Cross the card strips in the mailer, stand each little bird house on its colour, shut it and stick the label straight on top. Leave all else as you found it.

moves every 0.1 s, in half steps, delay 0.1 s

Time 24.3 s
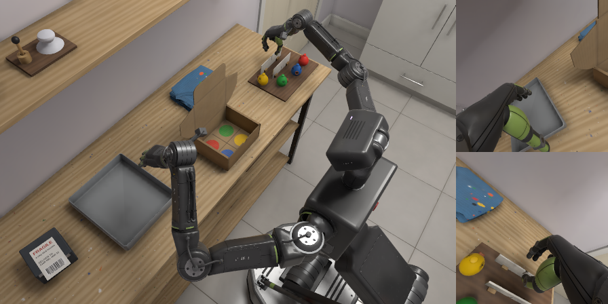C555 R556779580500600500420500560032t515522624i524568625m506570625r490540566l479539560e627753517 L458753408500600501579500439096t515512623i521394624m504394625r487393622l472396602e485755335

R502524493t500499500m500499500
R501534491t500504499i499496499m500495499r500500499l500500499
R501534491t500501500i500499500m500499500
R500532494t500506499i500497499m500497499
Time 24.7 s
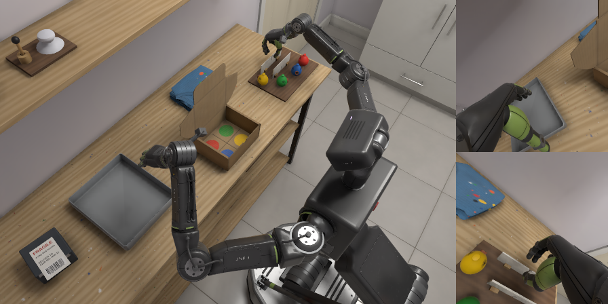C555 R556784580500600500420500560026t515525624i524566625m506567625r490540566l479539560e629756517 L458753408500600501580500439096t515512623i521394624m504394625r487393622l472396602e485755335

R501530497t500500501i500502500m500501500l501500500
R499522498t500499500r500500501
Rl500500501
R501498497t500499500
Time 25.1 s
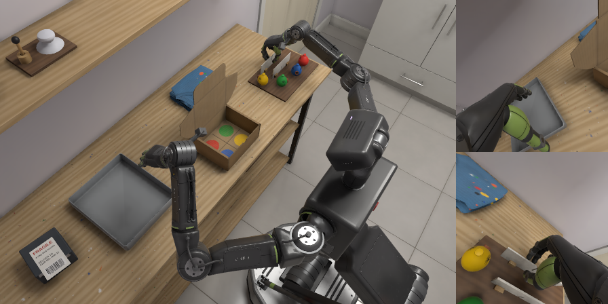C555 R556791579500600500420500560022t515528624i523566625m506565625r490540566l479539559e631759517 L458753408500600501580500439096t515512623i521394624m504394625r487393622l472396602e485755335

Rt500505500i500497500m500496500
Rt500505500
Rt500505500i500497500m500496500
Rt500504500i500496500m500496500
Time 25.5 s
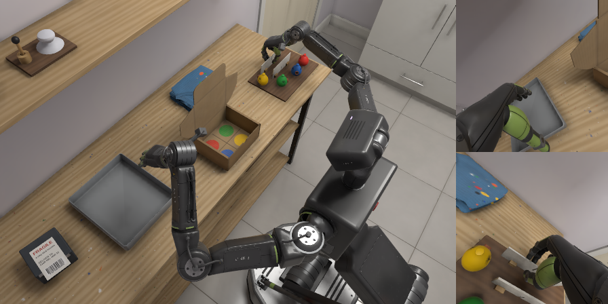C555 R556791579500600500420500560018t515530624i523564625m506563625r490540567l478539560e631759517 L458753408500600501579500439096t515512623i521394624m504394625r487393622l472396602e485755335

Rt500504500m500496500
Rt500504500i500496500m500496500
Rt500504500i500496500m500496500
Rt500504500i500496500m500496500
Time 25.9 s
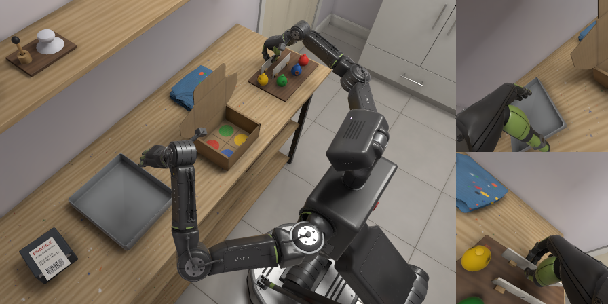C555 R556791579500600500420500560009t515535624i523561625m506558625r490540567l478539560e631759517 L458753408500600501579500439096t515512623i521394624m504394625r487393622l472396602e485755335

Rt500504500i500496500m500496500
Rt500504500i500496500m501500500
Rt500504500i500496500m500501500
Rt500501500
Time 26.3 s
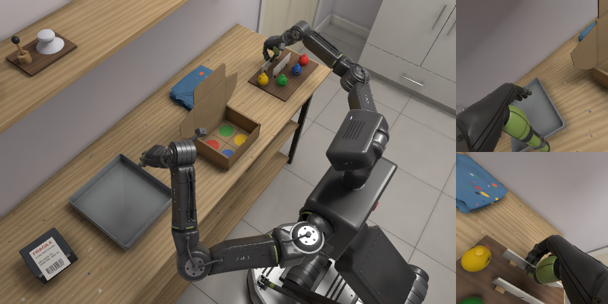C555 R556791579500600500420500560002t515539624i523556625m506556626r490540567l478539560e631759517 L458753408500600501579500439096t515512623i521394624m504394625r487393622l472396602e485755335

Rt500507497i499497498m500495498r500500499l501500499
Rt501514494i498494497m500491496r500500497l501500497
Rt502520491i498491496m499489495
Rr500500497
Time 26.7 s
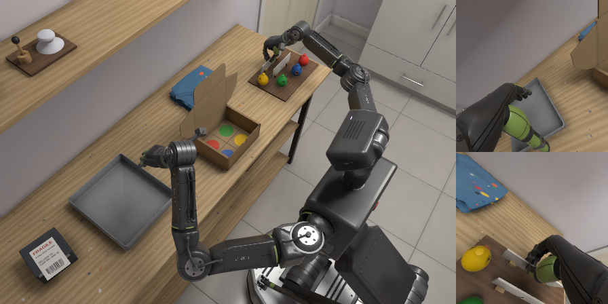C555 R556791579500600500420500560000t515541624i523555625m507555625r490540566l479539559e631759517 L458753408500600501579500439096t515512623i521394624m504394625r487393622l472396602e485755335

Rt502518493r500500497l501500497
Rt502517493r500500497
Rr500500497
R501494497r500500497l500500498
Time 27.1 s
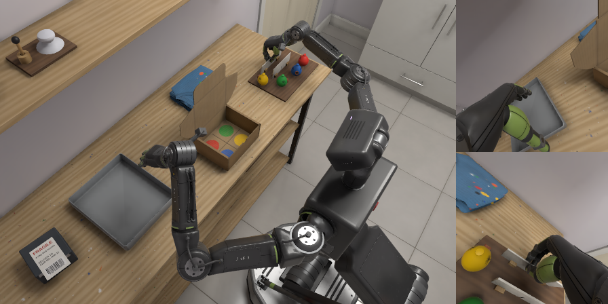C555 R556791579500600500420500560000t515542624i523555625m506555625r490540562l479539555e631759517 L458753408500600501579500439096t515512623i521394624m504394625r487393622l472396602e485755335

R501476497
R500454494r500501497l500500498
R493442479
R485438459
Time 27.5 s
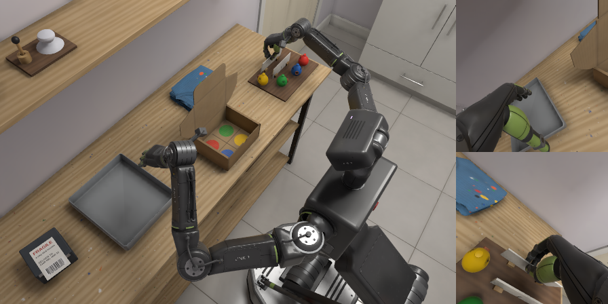C555 R556787579500600500420500560000t515542624i523555625m505555625r490540559l479539553e630757517 L458753408500600501579500439096t515512623i521394624m504394625r487393622l472396602e485755335

R478434438r499501498l500501499e506476498
R476434422e508474498
R475442412e504478499
R475452407
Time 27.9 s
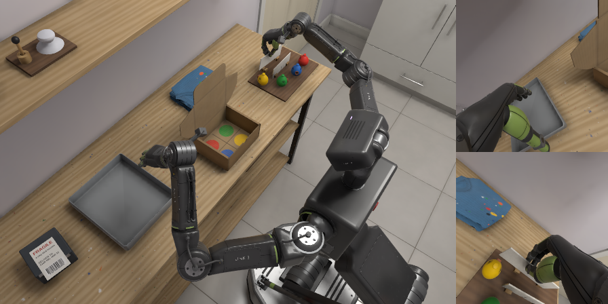C555 R552773566500600500420500560000t515542624i523555625m505554625r490541557l479540552e632752517 L458753408500600501580500439096t515512623i521394624m504394625r487393622l472396602e485755335

R474458403r500502499l500501499
R473468401
R473474400
R472480398
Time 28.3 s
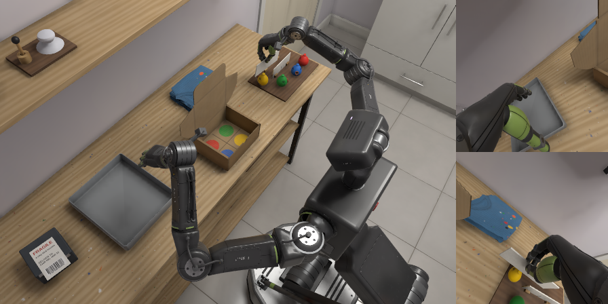C555 R545764546500600501420499560000t515542624i523555625m505554625r490543556l478541551e631750516 L458753408500600501579500439096t515512623i521394624m504394625r487393622l472396602e485755335

R470488396e472484498
R470494398499500498500e470482497
R468498399
R465504400
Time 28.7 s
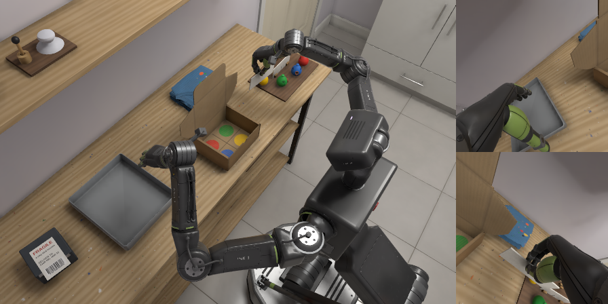C555 R539762523500600501420500560000t515542624i523555625m505554625r490543556l478541551e626746516 L458753408500600501579500439096t515512623i521394624m504394625r487393622l472396602e485755335

R459506402
R455506403
R450508407e430482482
R447506410498500501500
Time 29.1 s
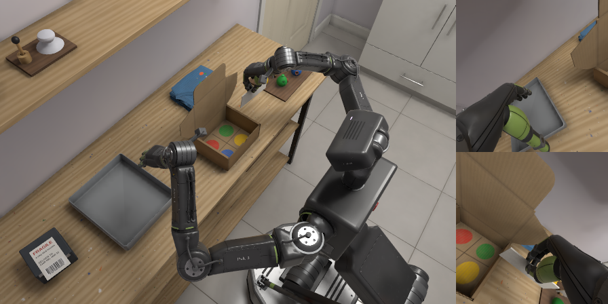C555 R529763501501600500420500560000t515542624i523555625m505554625r490543556l478541551e613744514 L458753408500600501580500439096t515512623i521394624m504394625r487393622l472396602e485755335

R442506413
R436506417
R437508419
R443510424
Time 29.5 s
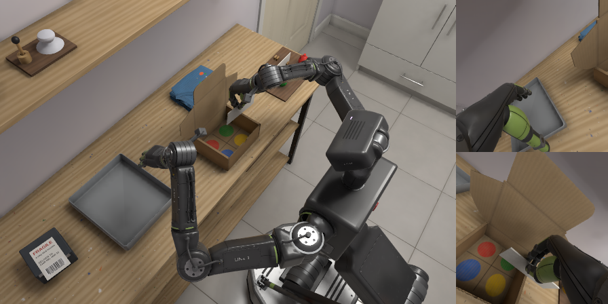C555 R516765482501600500420501560000t515542624i523555625m505554625r490543556l478541551e596741508 L458754408500600501580500439096t515512623i521394624m504394625r487393622l472396602e485755335

R458514438i498491496e444494463
R474516456e464496473
R489508478
hold
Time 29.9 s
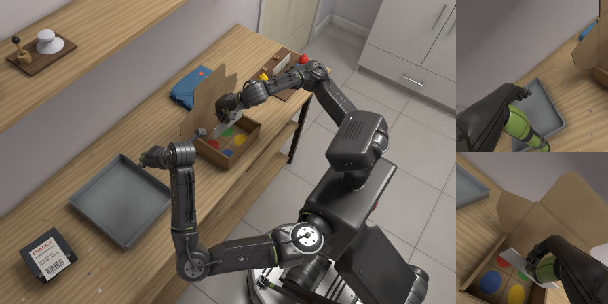C555 R505768468501600500420501560000t515542624i523554625m505554625r490543556l478541551e583740500 L458754407500600501580500439096t515512623i521394624m504394625r487393622l472396602e485755335

hold
hold
R502498499
hold
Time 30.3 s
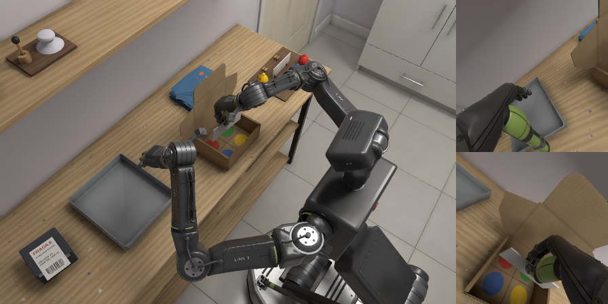C555 R505769467500600500420501560000t515542624i523555625m505554625r490543556l478541551e582740499 L458753408500600501579500439096t515512623i521394624m504394625r487393622l472396602e485755335

R503500497506498498500
R505502494518496497500
R505512494522496495500
R503530495516496497500
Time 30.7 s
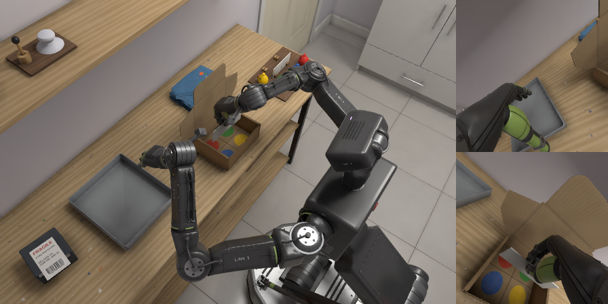C555 R505769467502600506419498559000t515542624i523555625m505554625r490543556l478541551e581739498 L458754408500600501579500439096t515512623i521394624m504394625r487393622l472396602e485755335

R502552499508498498500
R503570501504500499500
R503572501
R503560501
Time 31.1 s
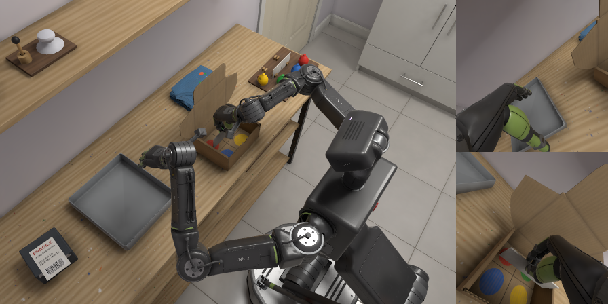C555 R505780467504599514418495557000t515542624i523555625m505554625r490543556l478541551e579743498 L458754408500600501580500439096t515512623i521394624m504394625r487393622l472396602e485755335

R503540501e501514504
R502516499e501504502
hold
hold
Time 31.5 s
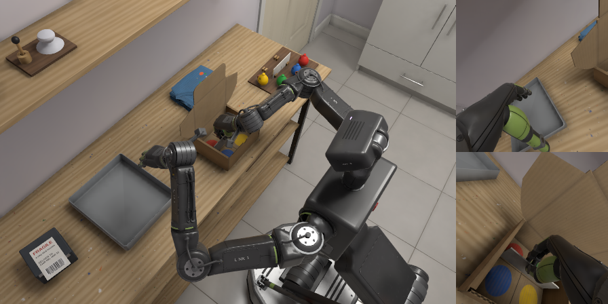C555 R505790467504599514418495557000t515542624i523555625m505554625r490543556l478541551e579748499 L458753408500600501579500439096t515512623i521394624m504394625r487393622l472396602e485754335

hold
hold
R504498501
R505498503
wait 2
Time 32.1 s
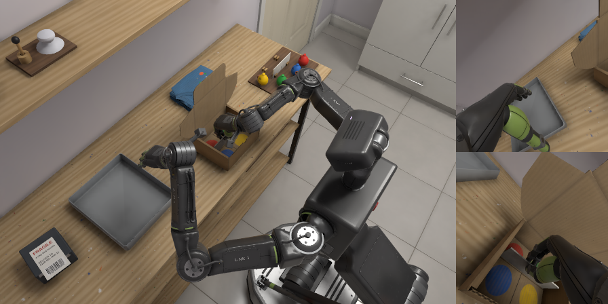C555 R505790467504599514418495557000t515542624i523555625m505554625r490543556l478541551e579748499 L458754408500600501580500439096t515512623i521394624m504394625r487393622l472396602e485754335

hold
R502500499
R502502499
R502506499
R502508499
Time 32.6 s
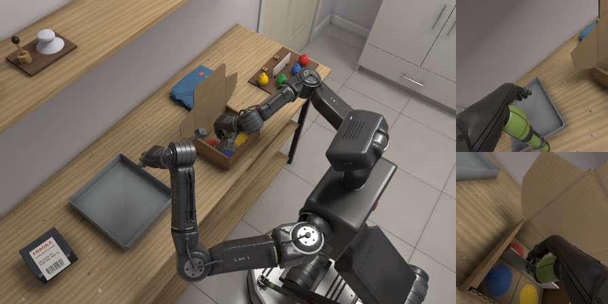C555 R505790467504599514418495557000t515542624i523555625m505554625r490543556l478541551e579748499 L458754408500600501579500439096t515512623i521394624m504394625r487393622l472396602e485754335

R502508499
R502504499
hold
hold
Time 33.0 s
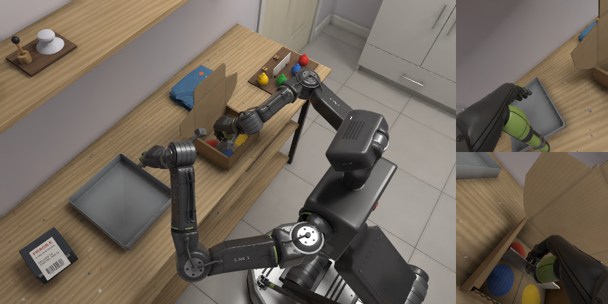C555 R505792467504599514418495557000t515542624i523555625m505554625r490543556l478541551e579749499 L458754408500600501579500439096t515512623i521394624m504394625r487393622l472396602e485754335

Rt501514495i499492497m500493497
R503498501t500505498i499497499m500497499
Rt500499500i500501500m500501500
Rt500497500i500503500m500503500
Rt500496500i500505500m500505500
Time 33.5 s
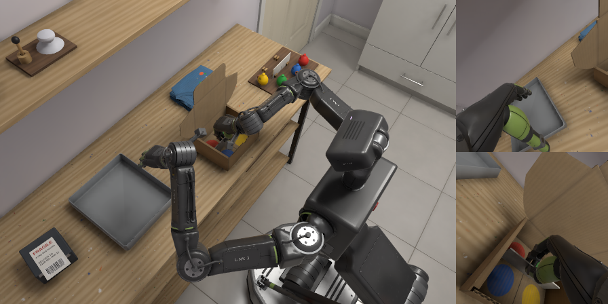C555 R505792467504599514418495557001t515540624i523556625m506555625r490543556l478541551e579749499 L458754408500600501579500439096t515512623i521394624m504394625r487393622l472396602e485754335

Rt500491500i500508500m500508500r500499502l501498502
Ri500505500m500506500r500498506l501498505
Rr500498505l500499504
Rr500499507l500499503
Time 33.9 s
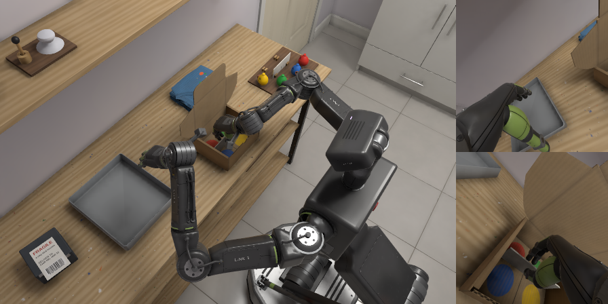C555 R505792467504599514418495557016t515532624i523562625m506563625r490541559l479539554e579749499 L458754408500600501579500439096t515512623i521394624m504394625r487393622l472396602e485754335

Rm501500500r500499505l500501503
hold
Rr500500502l500501503
Rr500500501
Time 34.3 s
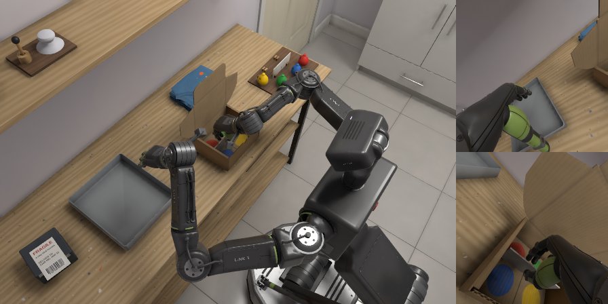C555 R505792467504599514418495557017t515531624i523562625m506563625r490540565l478540557e579749499 L458754408500600501579500439096t515512623i521394624m504394625r487393622l472396602e485754335

hold
Rl501499501
hold
hold
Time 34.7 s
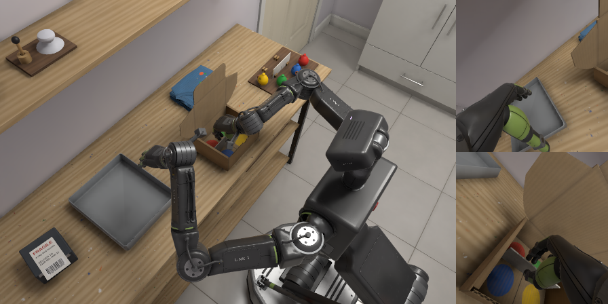C555 R505792467504599514418495557017t515531624i523562625m507563625r490540566l479540559e579749499 L458754408500600501579500439096t515512623i521394624m504394625r487393622l472396602e485754335

hold
hold
hold
R504480501
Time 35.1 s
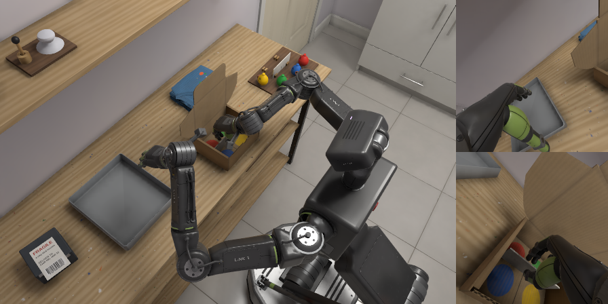C555 R505792467504599514418495557017t515531624i523562625m507563625r490540566l479539559e579749499 L458754408500600501579500439096t515512623i521394624m504394625r487393622l472396602e485754335

R504462501t500497500i500504500m500503500
R508460506
R515468516498500501500
R530468537
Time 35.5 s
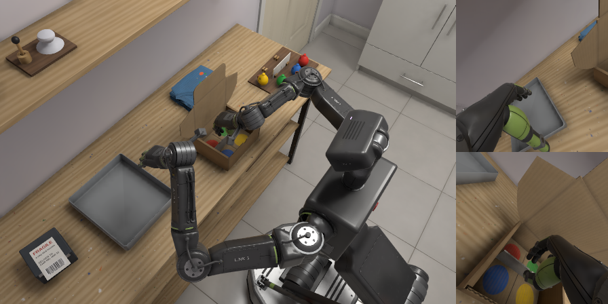C555 R506786467504599514418495557022t515528624i523566625m507566625r490540566l479539559e580746499 L458754407500600501579500439096t515512623i521394624m504394625r487393622l472396602e485754335

R547464557496500501500e560486538
R558466572e577492545
R562468579496500501500e585496543
R561474582
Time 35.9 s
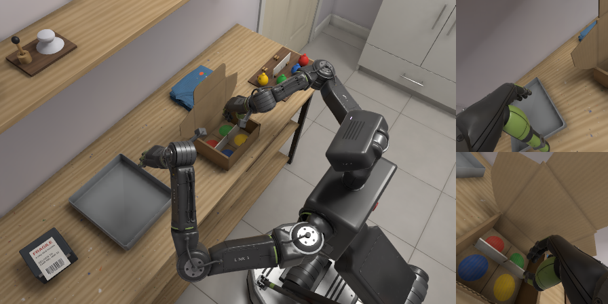C555 R516779481503599512418496557023t515528624i523566625m507566625r490540566l479539559e592744507 L458753408500600501579500439096t515512623i521394624m504394625r487393622l472396602e485755335

R560480584496500501500
R560486586
R560490590496500499500
R556494592
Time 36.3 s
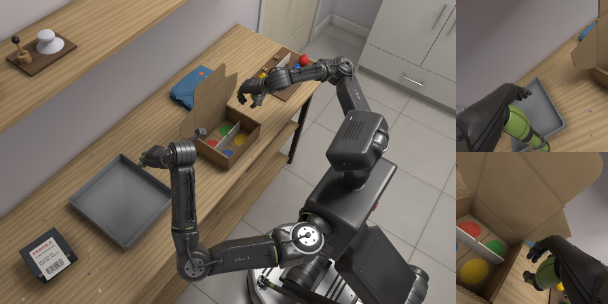C555 R529775499502600509418497557023t515528624i523566625m507566625r490540566l479539559e612746514 L458753408500600501579500439096t515512623i521394624m504394625r487393622l472396602e485755335

R554498592498500501500e580512509
R553502590496500501500e575512504
R552504593496502501500e565516501
R550508593e560516498
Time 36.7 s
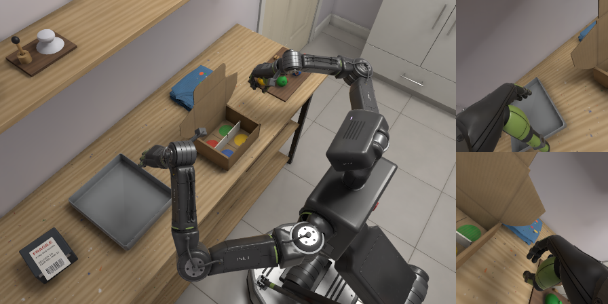C555 R541775520502600506418498557023t515528624i523566625m507566625r490540566l479539559e630750516 L458753408500600501579500439096t515512623i521394624m504394625r487393622l472396602e485755335

R548510592498500501500e553514496
R546508593496500501500e542510495
R546508595496502501500
R546506593
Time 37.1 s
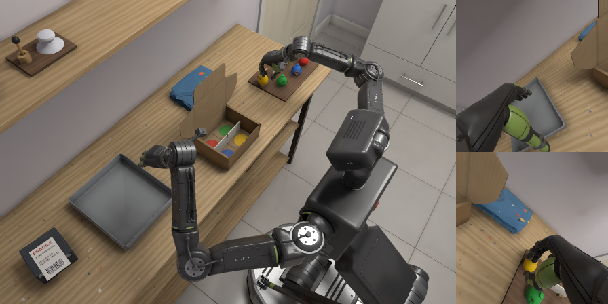C555 R552778541501600503419499558023t515528624i523566625m507566625r490540566l479539559e642753516 L458753408500600501579500439096t515512623i521394624m504394625r487393622l472396602e485754335

R546506593498502501500
R545506591496502501500
R543504585
R537504566499500503500
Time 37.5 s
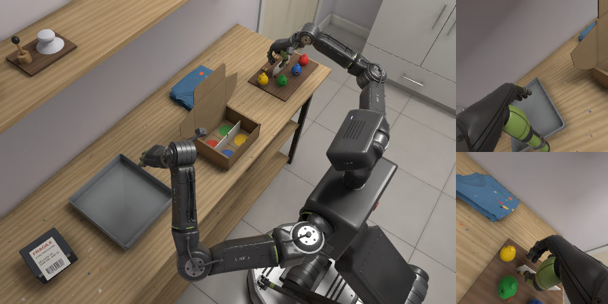C555 R562779561501600500419500559023t515528624i523566625m507566625r490540566l479539559e645754515 L458753408500600501579500439096t515512623i521394624m504394625r487393622l472396602e485755335

R527504546
R515500522
R504498505
hold
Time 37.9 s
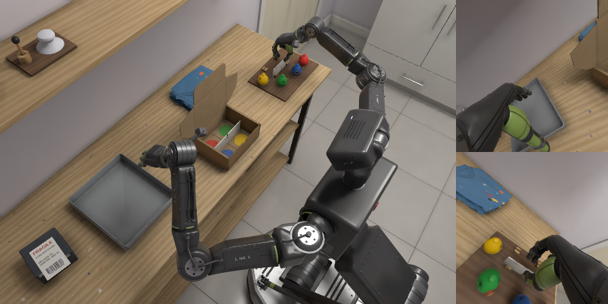C555 R567781570500600499419500559023t515528624i523566625m507566625r490540566l479539559e645755515 L458753408500600501579500439096t515512623i521394624m504394625r487393622l472396602e485755335

hold
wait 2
R499496496
R498496494
hold
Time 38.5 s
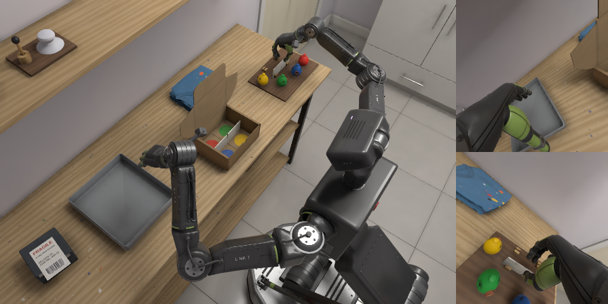C555 R566781570500600500419500559023t515528624i523566625m507566625r490540566l479539559e645755515 L458753408500600501580500439096t515512623i521394624m504394625r487393622l472396602e485755335

hold
hold
R497514499500502500500
R494532500
R496538499500502500500
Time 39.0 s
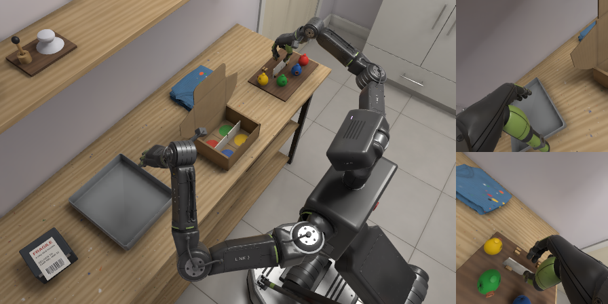C555 R566782570500600500420500559023t515528624i523566625m507566625r490540566l479539559e645755515 L458753408500600501579500439096t515512623i521394624m504394625r487393622l472396602e485754335

R497536499
R499532498e506502498 Le500502500
R499526498
R501514497
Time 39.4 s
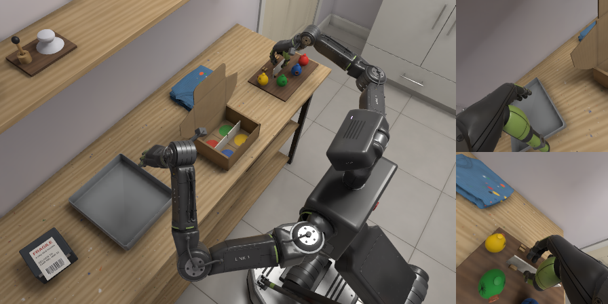C555 R565791570500600500420500560023t515528624i523566625m507566625r490540566l479539559e646757515 L458753408500600501580500439096t515512623i521394624m504394625r487393622l472396602e485755335

hold
hold
Rt500504500i500497500m500495500
hold
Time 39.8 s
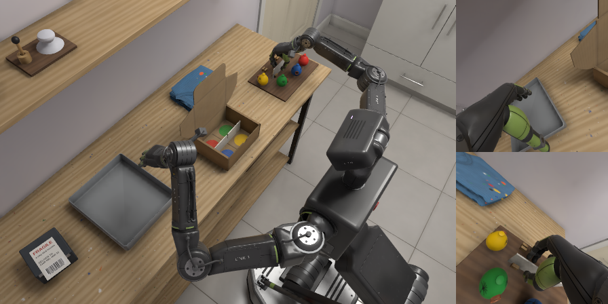C555 R565793570500600500420500560023t515528624i523566625m507566625r490540566l479539559e647758515 L458753408500600501580500439096t515512623i521394624m504394625r487393622l472396602e485755335

hold
Rt500503500i500497500m500495500
Rt500503500m500495500
Ri500497500m500495500
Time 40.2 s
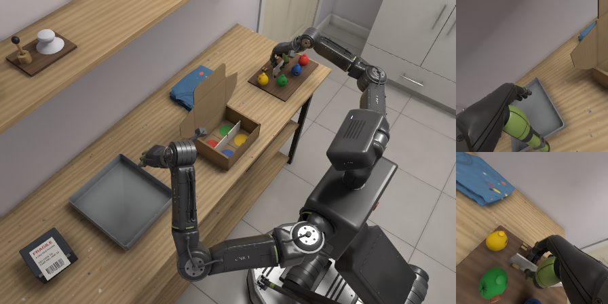C555 R565793570500600500420500560014t515532624i523563625m507560625r490540566l479539559e647758515 L458753408500600501579500439096t515512623i521394624m504394625r487393622l472396602e485755335

Rt500503500i500497500m500495500
Rt500503500i500497500m500495500
Rt500503500i500497500m500495500
Rt500503500i500497500m500496500
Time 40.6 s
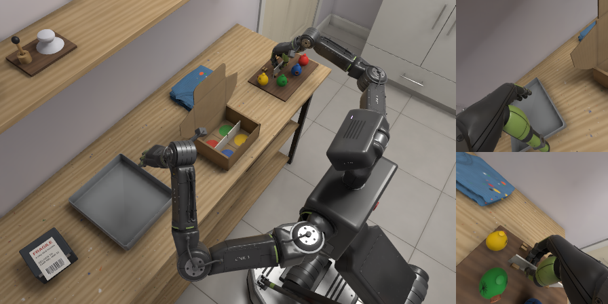C555 R565793570500600500420500560005t515536624i523559625m507553625r490540566l479539559e647758515 L458753408500600501579500439096t515512623i521394624m504394625r487393622l472396602e485755335

Ri500497501m500499500
Rt500499500i500496500
Ri500496500
Ri500494500
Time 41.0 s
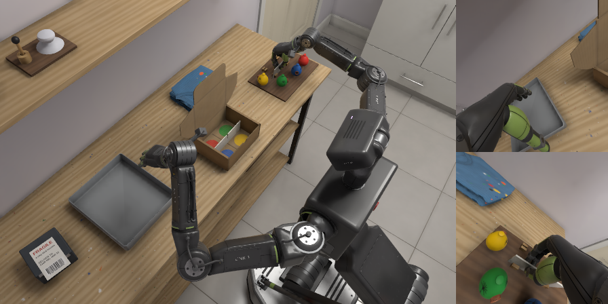C555 R565793570500600500420500560003t515536624i524555625m507553626r490540566l479539559e647758515 L458753408500600501579500439096t515512623i521394624m504394625r487393622l472396602e485755335

Rt501508498i499497499m499495498
Rt501516495i499495497m499492496r500500497l500500498
Rt502521493i498493496m499490495
Rt502519493r500500497l501500497
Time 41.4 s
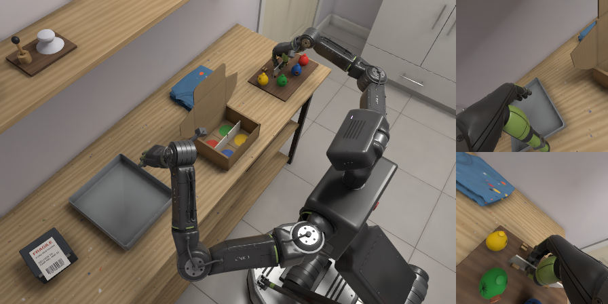C555 R565793570500600500420500560000t515538624i523552625m506552625r490540565l479539558e647758515 L458753408500600501579500439096t515512623i521394624m504394625r487393622l472396602e485755335

Rm499489494r500500497
Ri498493497m498489494r500500497l501501498
Rl500500498
R499494498r500500497l500500498
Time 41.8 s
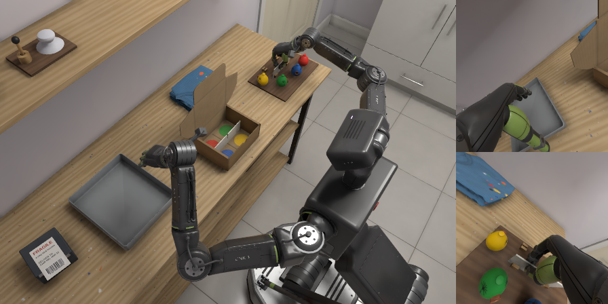C555 R565793570500600500420500560000t516539624i523552625m508552625r490540561l479540555e647758515 L458753408500600501579500439096t515512623i521394624m504394625r487393622l472396602e485755335

R499474498
R499452496502498499500r500501497l500501498
R492436480502486499500
R481428460500474500500
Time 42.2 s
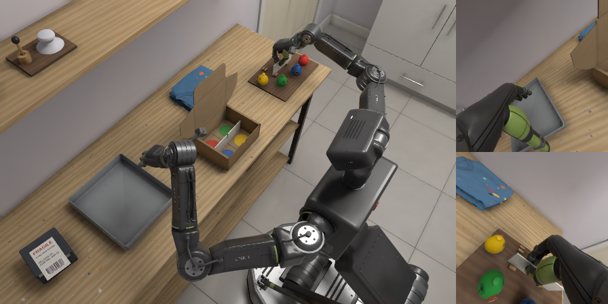C555 R565786570500600500419500559000t515539624i523552625m506551625r490540558l479540553e646756515 L458753408500600501580500439096t515512623i521394624m504394625r487393622l472396602e485755335

R470434438500468500500t501518493r500501498l500501498
R467446420499464498500
R470458409499464498500
R474466403500464500500r499502499e501490497
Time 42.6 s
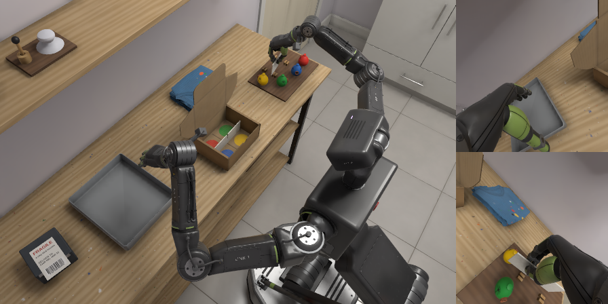C555 R558773555501600500407500536000t515539624i523552625m506551625r490541556l478541551e642753516 L458753408500600501580500439096t515512623i521394624m504394625r487393622l472396602e485755335

R484472400500464500500
R491476398500464500500
R496478399498464501500
R499482398498464501500
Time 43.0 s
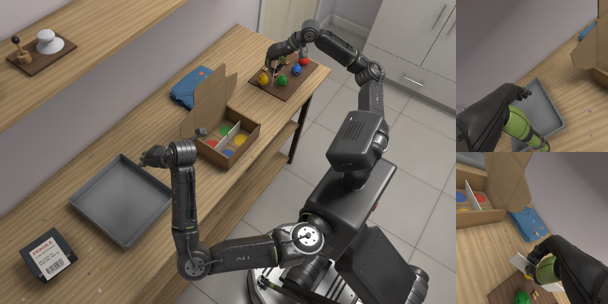C555 R554768533500600501400500509000t515539624i523552625m506551625r490543556l478541551e643752515 L458753408500600501579500439096t515512623i521394624m504394625r487393622l472396602e485755335

R501484395500464500500
R501486395499464498500
R493488397497464499500e486490502
R481490399498464501500
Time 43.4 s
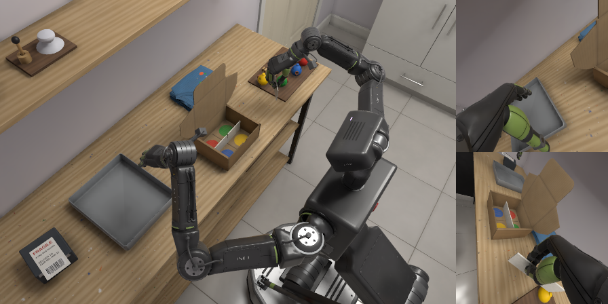C555 R554765510501600501402501481000t515539624i523552625m506551625r490543556l478541551e643751515 L458753408500600501579500439096t515512623i521394624m504394625r487393622l472396602e485755335

R464494404498464501500
R449498411497464499500
R437502419500466500500
R427504426500466500500
